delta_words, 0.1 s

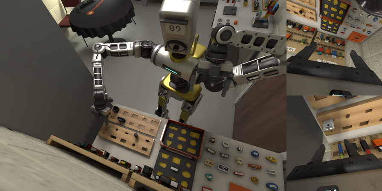R -382 831 341, -19 87 -46, 93 0 -37, 62. L 193 502 318, -15 85 -51, 96 0 -29, 110. Base. Camera 969, -11 84 53, 99 13 0

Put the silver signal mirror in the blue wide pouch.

R left 1 down 42 away 16 tipaway 0 L right 0 B500500500
